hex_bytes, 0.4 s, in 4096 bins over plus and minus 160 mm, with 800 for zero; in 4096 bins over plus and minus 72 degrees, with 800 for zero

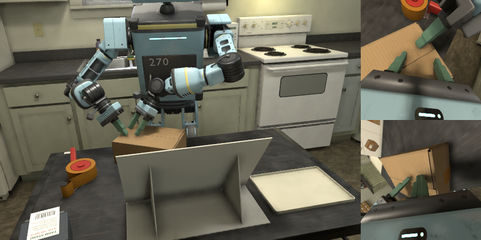R -249 493 1051, 58 79 -22, -75 62 24, 0. L -213 492 1079, -55 78 -30, -49 0 87, 70. Base. Camera 1362, -1 39 92, 100 3 0

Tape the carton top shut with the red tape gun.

917A054D87978A26EBA2E8008008008008008005DC800800800
